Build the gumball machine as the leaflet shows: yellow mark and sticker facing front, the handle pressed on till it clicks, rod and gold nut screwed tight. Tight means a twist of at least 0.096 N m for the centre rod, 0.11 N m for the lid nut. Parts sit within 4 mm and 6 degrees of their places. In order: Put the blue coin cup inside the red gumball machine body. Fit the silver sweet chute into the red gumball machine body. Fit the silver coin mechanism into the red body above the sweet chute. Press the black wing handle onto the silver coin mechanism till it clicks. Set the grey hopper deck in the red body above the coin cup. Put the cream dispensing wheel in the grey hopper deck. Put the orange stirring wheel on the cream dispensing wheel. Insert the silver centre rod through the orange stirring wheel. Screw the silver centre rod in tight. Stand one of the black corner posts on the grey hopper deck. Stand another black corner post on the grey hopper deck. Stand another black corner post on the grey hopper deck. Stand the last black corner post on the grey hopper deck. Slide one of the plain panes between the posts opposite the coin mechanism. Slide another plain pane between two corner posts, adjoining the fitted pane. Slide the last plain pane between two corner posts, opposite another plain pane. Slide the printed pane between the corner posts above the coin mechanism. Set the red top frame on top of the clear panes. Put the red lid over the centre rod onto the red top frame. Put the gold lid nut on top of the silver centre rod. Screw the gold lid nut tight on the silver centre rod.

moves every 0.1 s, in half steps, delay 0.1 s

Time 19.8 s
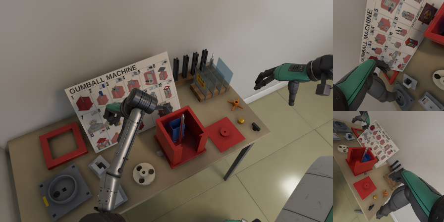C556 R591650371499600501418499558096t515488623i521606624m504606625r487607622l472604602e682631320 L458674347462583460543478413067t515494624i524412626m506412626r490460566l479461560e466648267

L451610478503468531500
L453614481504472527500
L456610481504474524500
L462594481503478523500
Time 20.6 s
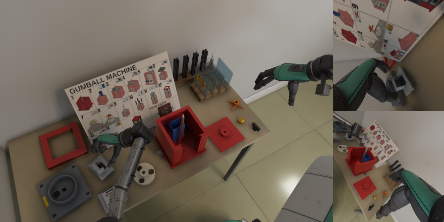C556 R591650371499600501418499558096t515488623i521606624m504606625r487607622l472604602e682631320 L441710339453571447574499433067t515494624i524412626m506412626r490460566l479461560e470662265

hold
hold
hold
L499504496t500495500i500504500m500505500
L494508491
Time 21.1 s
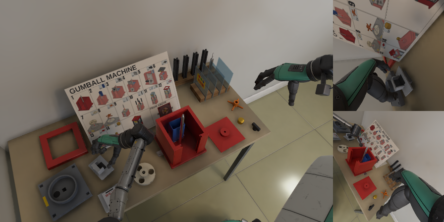C556 R591650371499600501418499558096t515488623i521606624m504606625r487607622l472604602e682631320 L441711339453571447574500433067t515494624i524412626m506412626r490460566l479461560e470663265

L487516487t500495500m500505500
L483520483t500496500i500504500m500506500e489500483
L483524480503500500500t500496500i500504500
L485522482t500496500i500505500m500506500
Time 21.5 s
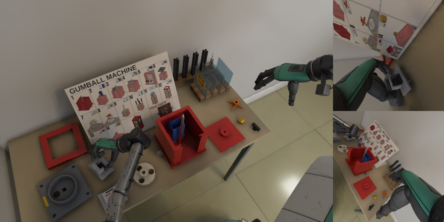C556 R591650371499600501418499558096t515488623i521606624m504606625r487607622l472604602e682631320 L438714336453571447574500433055t515489624i524418626m506419626r490460566l479461560e469664263

L489516486t500496500i500505500m500506500
L493510493t500496500i500505500m500506500
L496506496t500496500i500506500m500506500
Lt500496500i500506500m500506500
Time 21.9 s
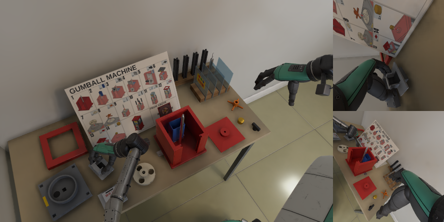C556 R591650371499600501418499558096t515488623i521606624m504606625r487607622l472604602e682632320 L436718334453571448574500433044t515484624i524424626m506426626r490460566l479461560e467664260

Lt500496500i500506500m500501500
L500498500t500501500i500506500m500500499
Lt500494499i499504499m500505498
L500492500t501482497i499509498m500511497r500499498l500500498
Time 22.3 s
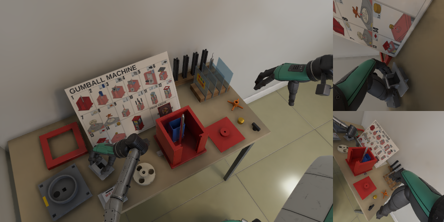C556 R591650371499600501418499558096t515488623i521606624m504606625r487607622l472604602e682632320 L436718334453571448574500433040t515484625i524429626m506428626r490460566l479461560e467665260

L501484499499502499500t502470492i498513496m500515495r500500497
L503470500497506497500t503468491i498514496m500515495l501500497
L508458500496510496500t502468491i498515496m499516495r500500497
L520442500493522490500r500500497l501499497
